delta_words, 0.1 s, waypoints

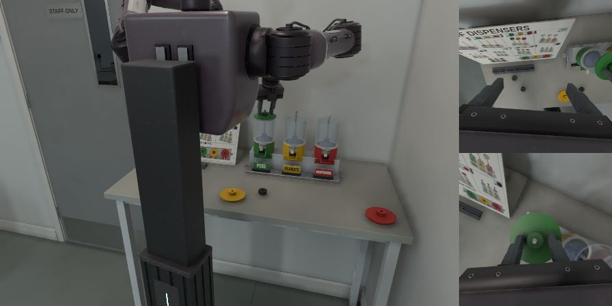R 145 367 1289, -8 95 30, 97 0 25, 42. L -81 231 1386, 0 100 0, 90 0 -44, 110. Base. Camera 1491, -1 39 92, 100 2 0

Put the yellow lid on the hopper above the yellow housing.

R up 20 near 10 ccw 1 L right 0 tipaway 0 B500500500
